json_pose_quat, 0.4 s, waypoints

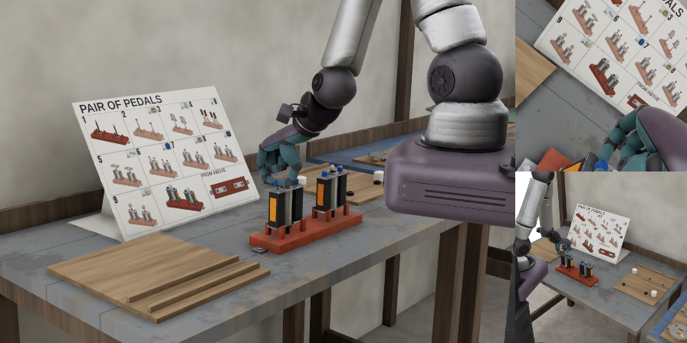R 400 -53 920, 2 -4 -100, 95 -31 3, 1, tips 18 34 106, 19 57 108, 7 45 63, -10 43 56, -22 42 51. Base. Camera -82 1117 1261, 40 -89 -24, -91 -41 1
{"arm": {"position": [0.400, -0.053, 0.920], "rotation": [0.020, 0.809, 0.588, -0.002], "gripper": 0.001, "thumb": [0.018, 0.034, 0.106], "index": [0.019, 0.057, 0.108], "middle": [0.007, 0.045, 0.063], "ring": [-0.010, 0.043, 0.056], "little": [-0.022, 0.042, 0.051]}, "base": [0.000, 0.000, 0.000]}

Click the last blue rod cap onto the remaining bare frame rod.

{"arm": {"position": [0.400, -0.053, 0.913], "gripper": 0.000, "thumb": [0.018, 0.040, 0.104], "index": [0.020, 0.051, 0.105], "little": [-0.021, 0.041, 0.052]}}
